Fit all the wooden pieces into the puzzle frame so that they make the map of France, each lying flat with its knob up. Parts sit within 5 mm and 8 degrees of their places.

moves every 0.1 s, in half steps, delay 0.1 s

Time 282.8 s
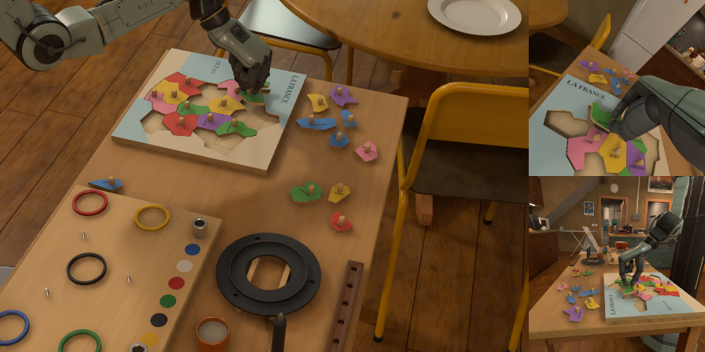C543 R502741577504600501588497452000t520542648i522567650m508554576r486551568e405683532

R500510500502500501500
hold
hold
hold
hold
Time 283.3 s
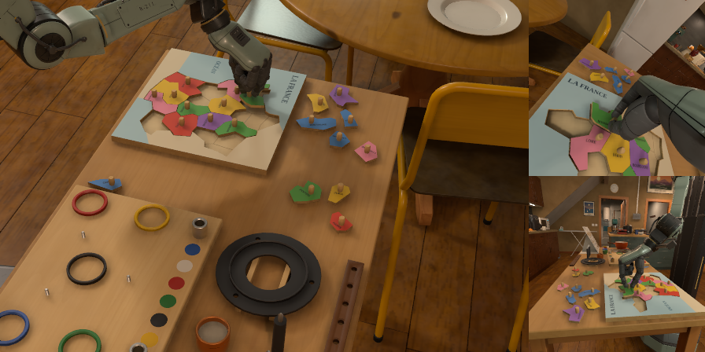C543 R502742578504600502588498452000t520542648i522567650m508554576r486551568e405683532

R501504498497498498500
R502508497495494497500
R501510498
R500508500
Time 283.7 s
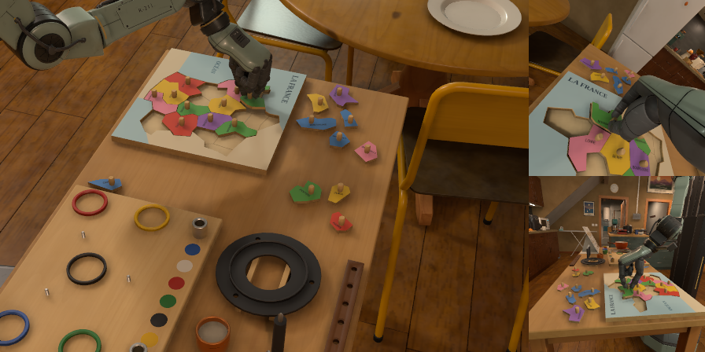C543 R502743577505600499589495454000t520542648i522567650m508554576r486551568e404684532

R500508500
R500510500
R500510500
R500506500
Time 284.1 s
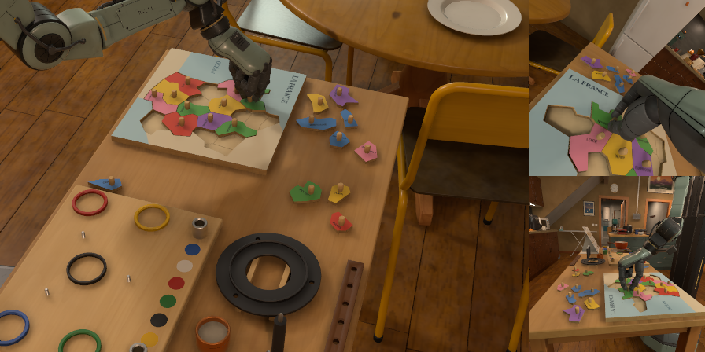C543 R502745577505600500589495454000t520542648i522567650m508554576r486551568e404684532

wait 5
Rt501505499i501495499
R500500500500498500500t499500500i500499500
Rt500499500i500501500
hold
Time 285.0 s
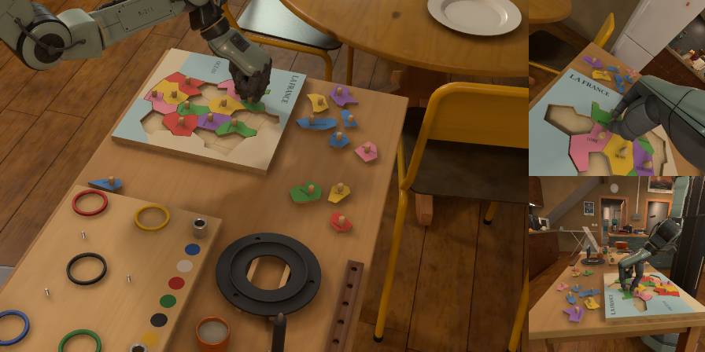C543 R502746577505600500589495455002t519540649i522569651m508554576r486551568e404684532

Rt500499500
Ri500501500
Rt500495500i499505500m500500501r500500501
Ri499508499m500501504r500498506
Ri499506500m500498508r500499506
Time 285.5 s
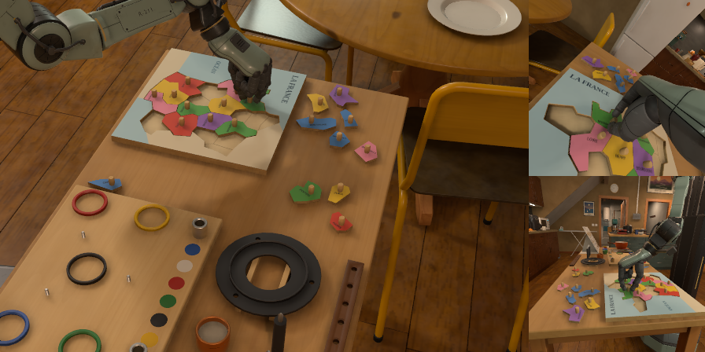C543 R502746577505600500589495455009t519536649i521573650m508555577r486550570e404684532

Rt501500500m499498509r500499507
R500488500t500501500r500499506
R501474498t500501500r500499505
R510464485501492503500m500500503
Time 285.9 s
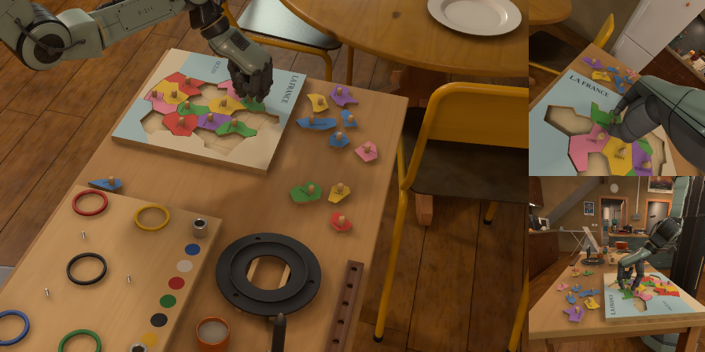C543 R502744577505600500589495455010t519536649i521577651m508552586r486549578e404684532

R522458466502482504500
R542468439501474506500m500500503
R561484413501468506500
R569496400500464504500
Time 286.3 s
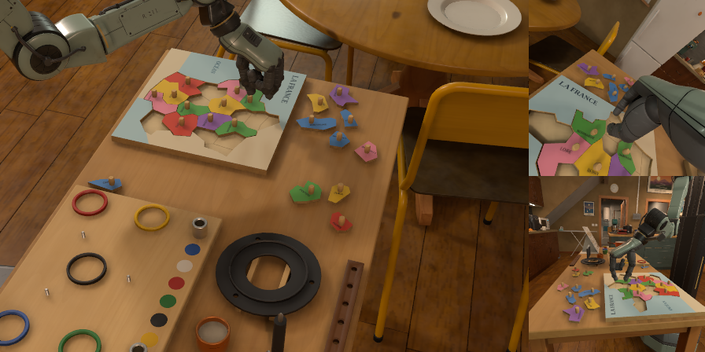C543 R511736564501600501596499473009t519536649i521577651m508552589r486549579e406686524

R569500397499462502500
R569498397501462498500
R569498397501462498500
R569500397500462500500
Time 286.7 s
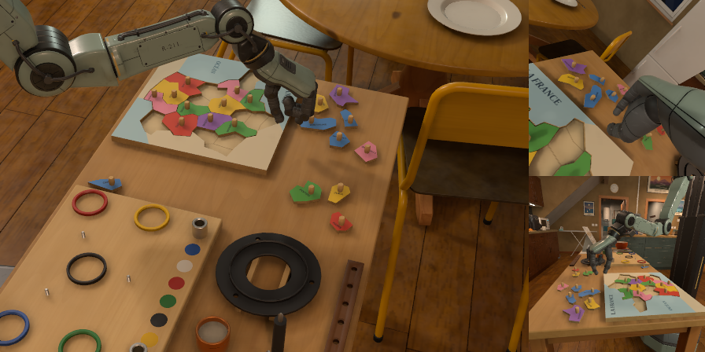C543 R526736541499600501600501502009t519536649i521577651m508552590r486549579e414684512

R570500398498462499500
R568500401499464497500
R562500407501466498500
R551504421500472500500
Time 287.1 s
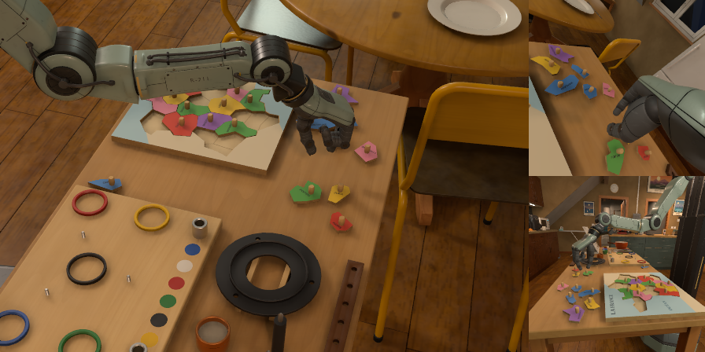C543 R541737520499600501595500530009t519536649i521577651m508552590r486549579e428676501

R539510439498478499500
R525516464499484497500
R514518483499490497500
R505518492498494499500
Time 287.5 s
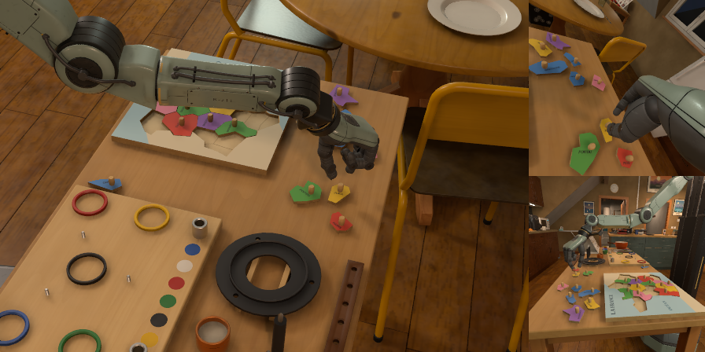C543 R548740510500600500591500542009t519536649i521577651m508552590r486549579e437667496

R501514498
R500508500
hold
hold
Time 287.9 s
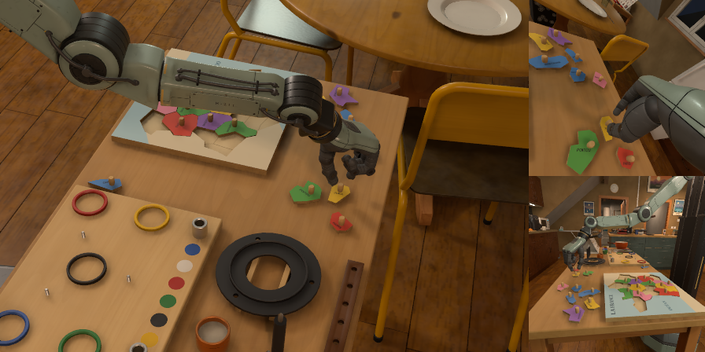C543 R548742510500600500590500543009t519536649i521577651m508552590r486549579e439666496

hold
hold
R500508500
R500518500
R500522500
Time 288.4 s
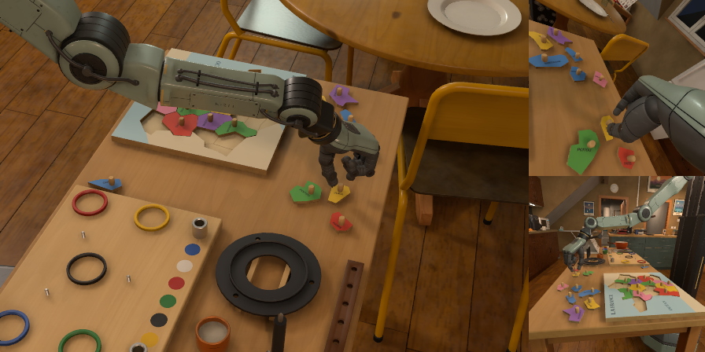C543 R548744510500600500590500543009t519536649i521577651m508552590r486549579e439665496

R500520500t500502500i500497500
R500514500t500505500i501493500
R500508500
Rt500504500i501493500
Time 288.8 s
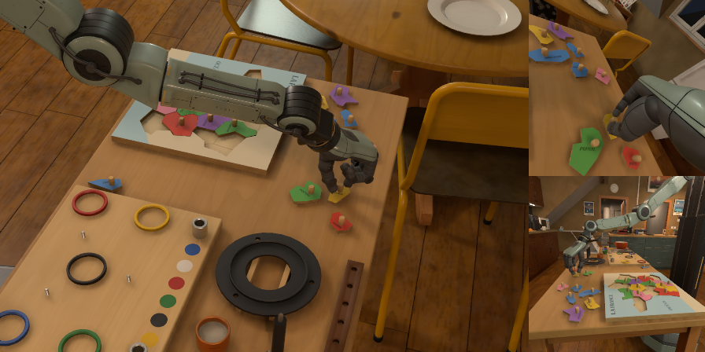C543 R548747510500600500590500543002t519540649i521571651m508552590r486549579e441664496

Rt500504500i501494500
Rt500501500i500497499
Rt501504499i501495498m500500499
R500500500t501508497i501491496m500500496r500500497
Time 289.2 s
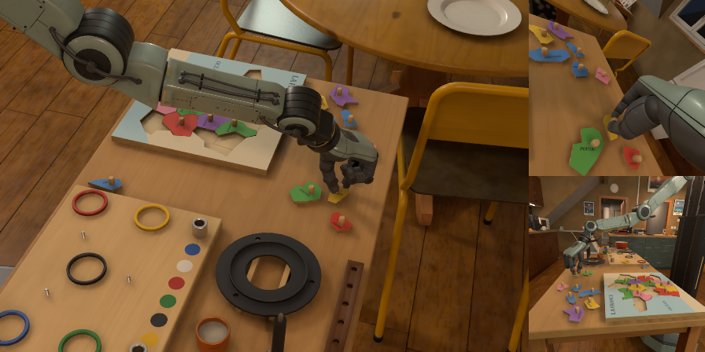C543 R548748510500600500590500543001t519541649i522568651m508552589r486549579e441664496

R500488500t501511496i502490496
R499476502500502500500m500500496r500500496
R496468502500508500500i502490497m500500496r500500497
R492464505501516498500m500500496r500500497
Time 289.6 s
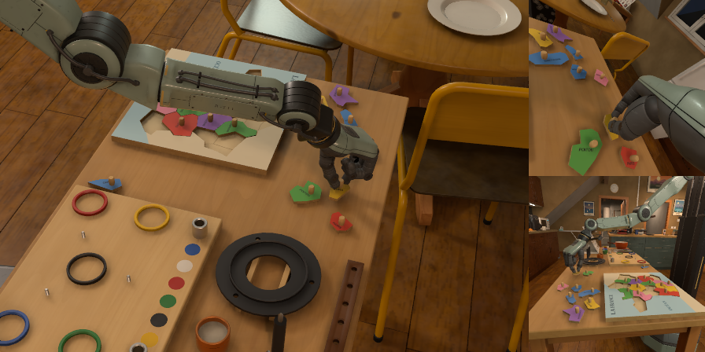C543 R547743510500600500591500540000t519542648i522568650m508552584r486549575e438667496

R480468513501522498500m500500496r500501497
R466474519501526498500
R455482526501532498500m500500496r500501497
R442490531500540500500
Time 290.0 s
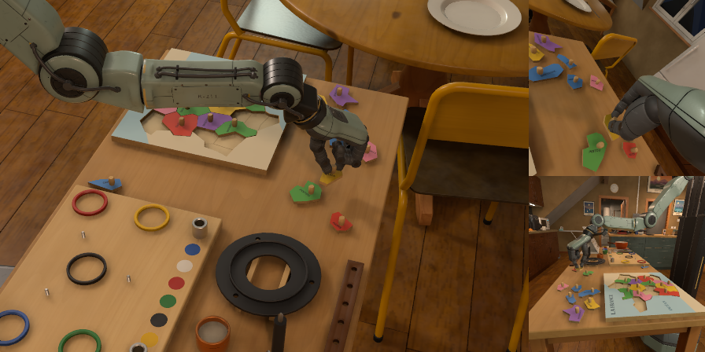C543 R541737514502600501598498521000t519542648i522568650m508553579r486550571e425678500

R432498539500544500500m500501497r500501497
R428500542498546499500
R425500542497548501500
R424502544499550502500
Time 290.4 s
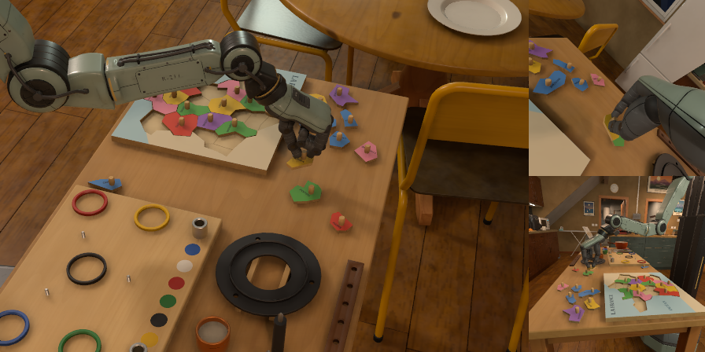C543 R525736522503600500599497485000t519542648i522568650m508554577r486551568e408688507

R423502546499552502500
R419502548499554502500
R414502549499556502500t503510498m500501499r500501499
R410502551499558502500
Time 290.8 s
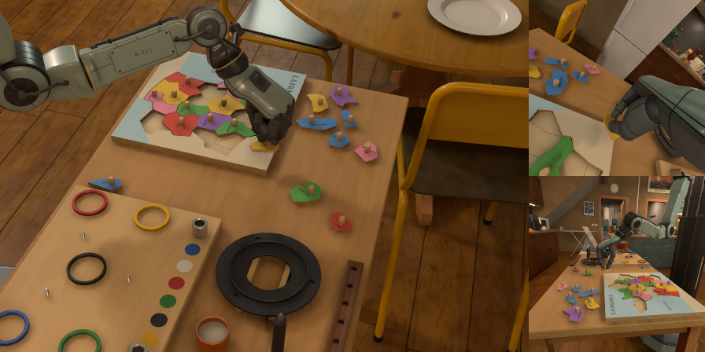C543 R507736533503600499585497447000t519542648i522568650m508554576r486551568e398691513

R409502553499558502500
R412502553500558504500
R420506546500554504500
R435510539500544504500
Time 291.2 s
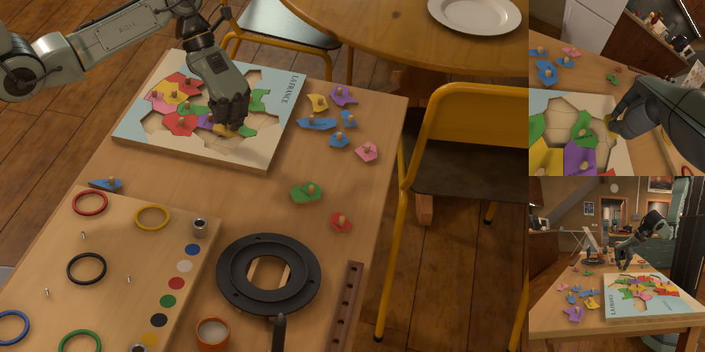C543 R488736543503600498554497416000t520542649i522568650m508555576r486552567e395691520

R453516529500532504500
R472520518500524504500
R486522510501514503500
R495518504
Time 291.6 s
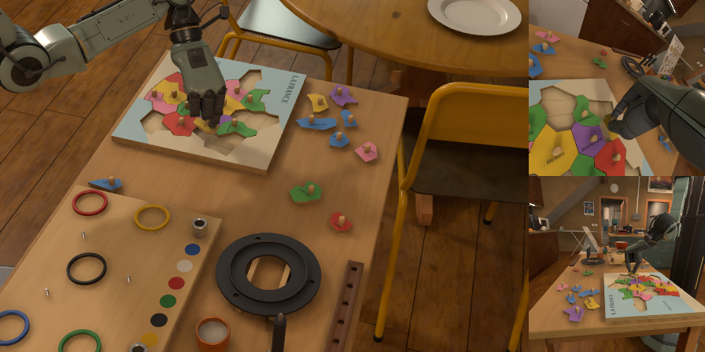C543 R480740548501600497537497407000t520542649i522568650m508555576r486552567e396690523

R500512500
hold
hold
hold
hold
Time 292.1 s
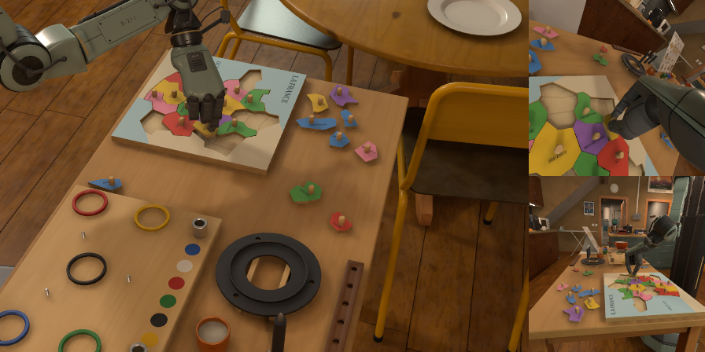C543 R480742548501600498537497407000t520542649i522568650m508555576r486552567e396690523

hold
R499504497497504501500
R499506497496508502500
R498508499
R500508500499502502500
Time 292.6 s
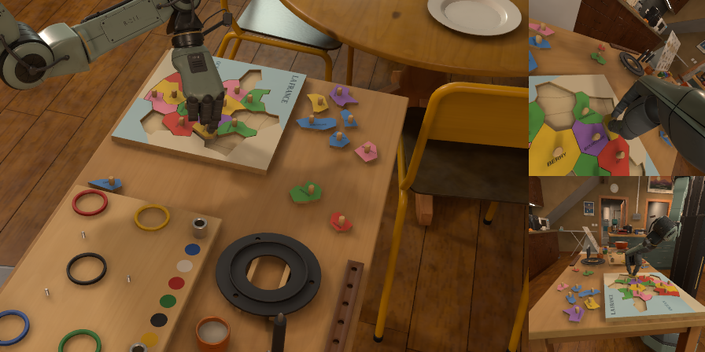C543 R480743547500600496534496406000t520542649i522568650m508555576r486552567e398689524

R500510500
R500510500
R500510500
R500506500
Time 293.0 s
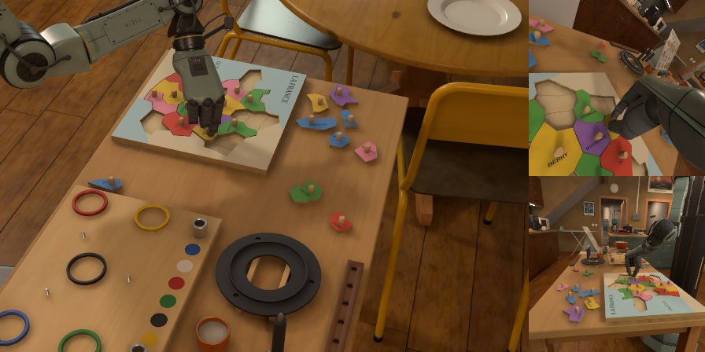C543 R480746547499600495533496406000t520542649i522568650m508555576r486552567e398689525

R500502500
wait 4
Rt501505499i500495499
R500500500500498500500t500499500i500499500
Ri500501500
hold
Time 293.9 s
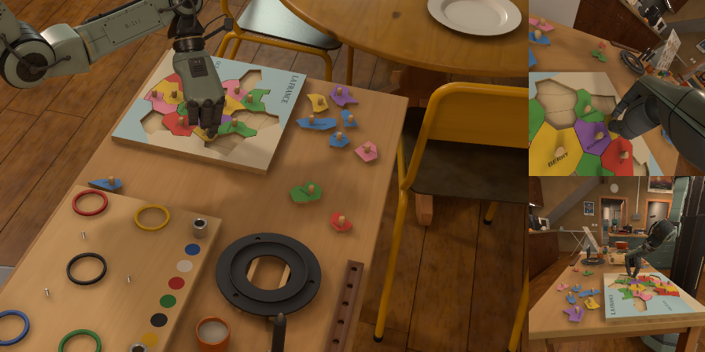C543 R480746547499600495534496406002t520541649i522569651m508555576r486552567e398689525

Rt500499500i500501500
Ri500501500
Rt500495500i499505500m500500501r500500501
Rt500495500i499506499m500501504r500498505
Rt500497500m500499506r500499506
Rm500498509r500499506
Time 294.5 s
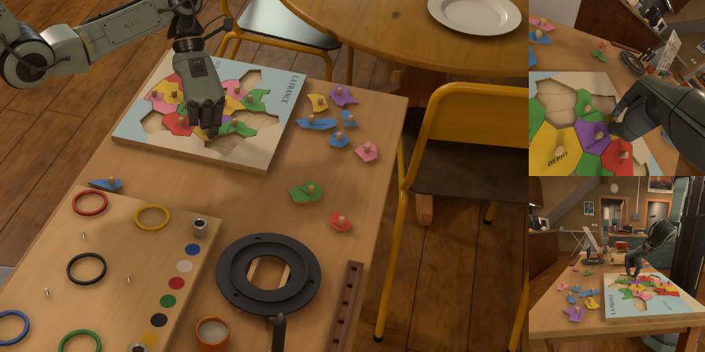C543 R480746547499600495534496406010t520536649i521574650m508555578r486550571e398689525

R500490500t500501500m500499505r500499506
R501476498r500498505
R511464490501492498500m500500503r500499504
R524458477503482499500m500500503
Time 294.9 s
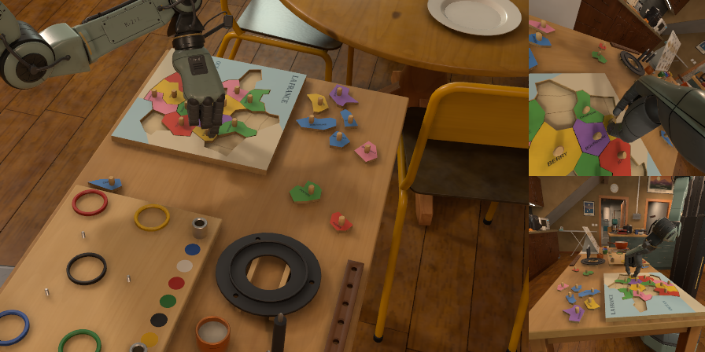C543 R480742547499600496535496406009t520536649i521576650m508553585r486549578e398689524

R548468455503470502500
R570486436505462503500m500500502
R582496424504458500500
R587498420503456499500
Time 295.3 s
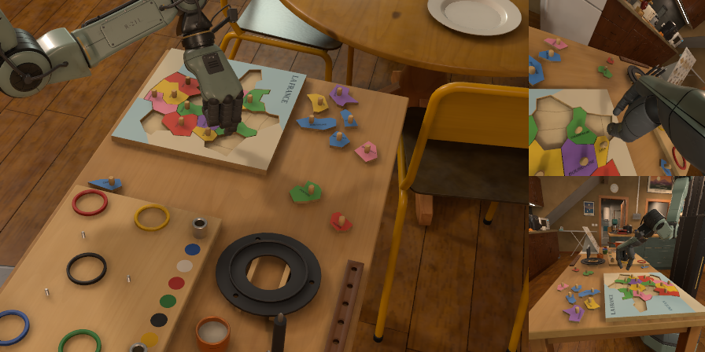C543 R493737536498600499557500418009t520536649i521576650m508553588r486549579e399690516

R588500419501454498500m500499501
R590500420499454497500
R590500420500456496500
R590500420502456497500
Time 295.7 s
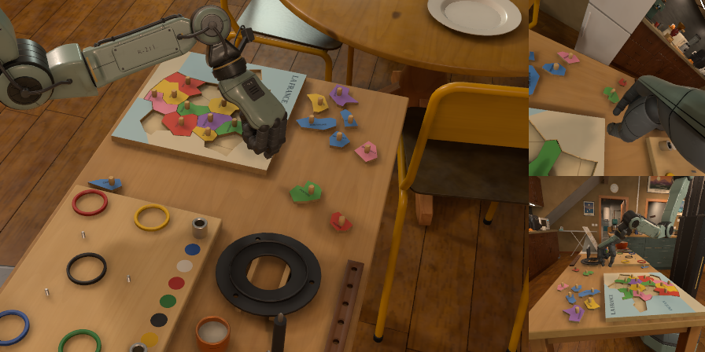C543 R512736518498600499582501442008t520536649i521576650m508552590r486549579e405689509

R588500419502454497500
R588498419502454497500
R585500424500458496500
R579500429500462496500
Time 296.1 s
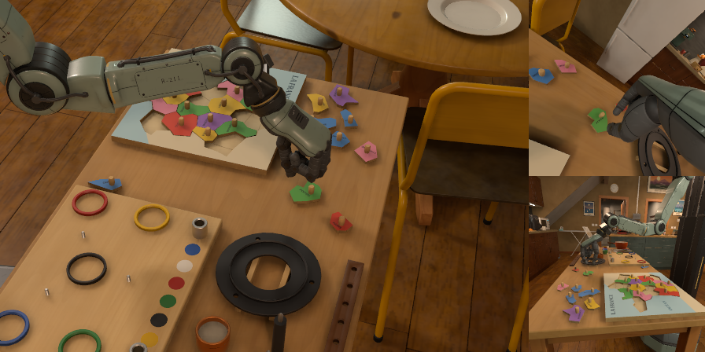C543 R532736500499600499596501473008t520536649i521576650m508552590r486549580e418683500

R564506441501468498500
R550510456501474498500
R532516473501482498500
R517520485501488498500
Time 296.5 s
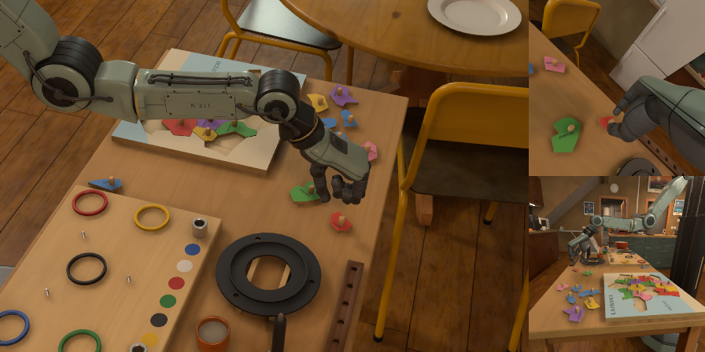C543 R545738489499600500600501496008t520537649i521576650m508552590r486549580e430674492

R506520494501494498500
R503514499501498498500
R499510502
hold
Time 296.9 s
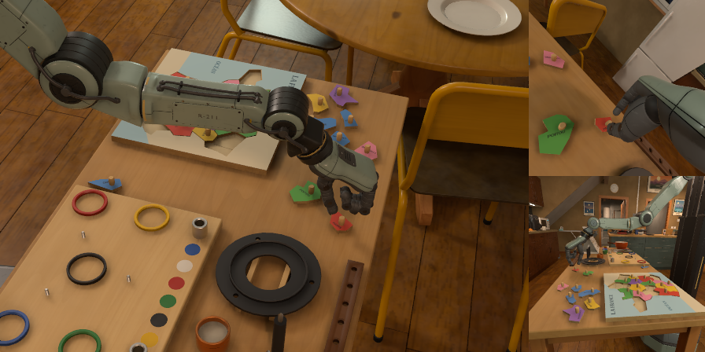C543 R547742487500600500600500501008t520537649i521576650m508552590r486549580e432672491

hold
hold
hold
R500508500
R502518501
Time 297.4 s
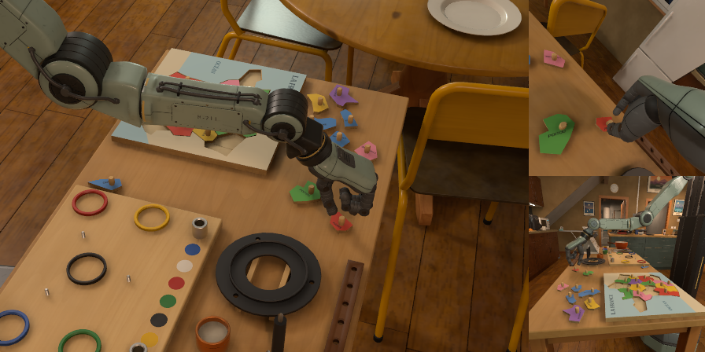C543 R546742487500600500600500500008t520537649i521576650m508552590r486549580e431673491

R502522501
R500520500t500502500
R500514500t500505500i500496500
R501508498t500505500
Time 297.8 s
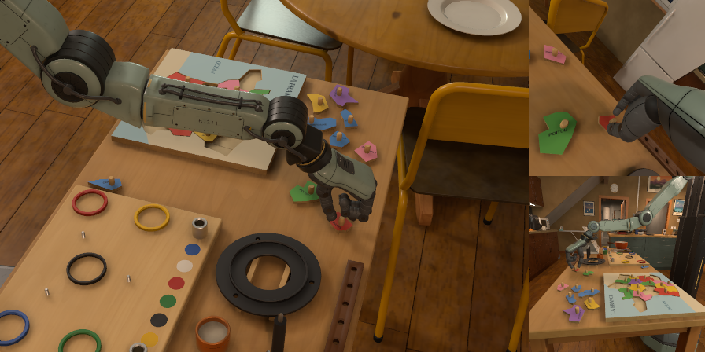C543 R547747488500600500600500500007t520538649i521576650m508552590r486549580e433671491

Rt500505500i500496500
R500500500t500505500i500496500
Rt500505500i501496500
Rt500501500i500499500
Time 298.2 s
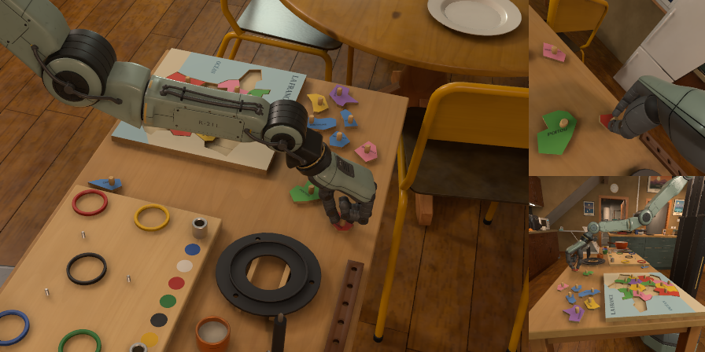C543 R547748487500600500600500500000t520543649i521571650m508552590r486549580e433671491

R500498500t500504498i500496498m500500499r500500499
R500486500t501508497i501492497m500500496r500500496
R499470502t501510497i502491497
R496454507498508499500m500500496r500500497
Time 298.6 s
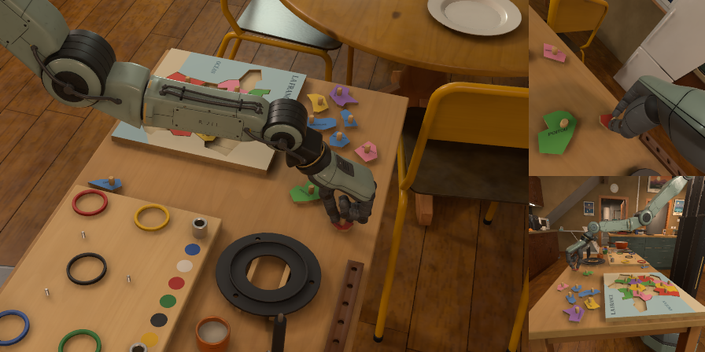C543 R547745488500600500600500500000t520544648i521570650m508552587r486549577e432672491

R488446516499518497500t501509497i501491497m500500496r500500497
R470454543501524498500m500500496r500500497
R456468569499530497500m500500496r500501497
R444482587498534499500m500500496r500501497
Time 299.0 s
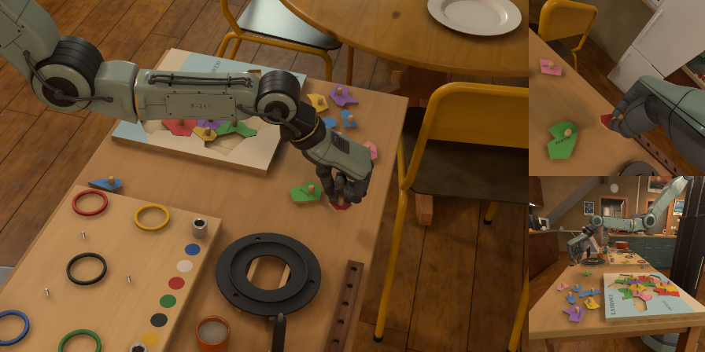C543 R542735494502600500599498486000t520545648i521570650m508552582r486549573e422680498

R435494601500538500500
R432500606500540500500m500500497r500501497
R432502606499540502500
R431502608501538503500m500501498r500501498
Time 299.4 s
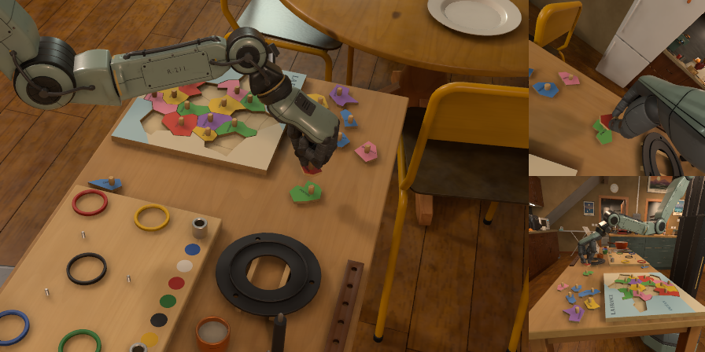C543 R528733516504600499591496458000t520545648i521570650m508553578r486551569e412686510

R431502608501538503500
R434502607499540502500
R432502609499540502500
R433502604501538503500
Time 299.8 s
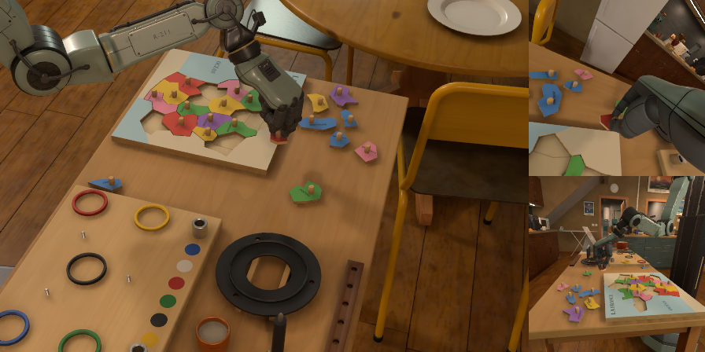C543 R513733539503600498574496433000t520545648i521570650m508554577r486551568e408685522

R436504599501536503500
R444510587501534503500
R453520572501528503500
R470528550501520503500
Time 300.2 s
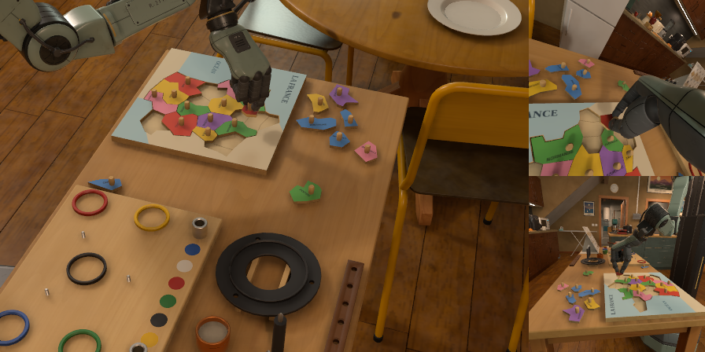C543 R499735560503600498553497416000t520545648i521570650m508554577r486551568e409681534

R485532526501514503500
R495528508501508503500
R499520502
R498510499
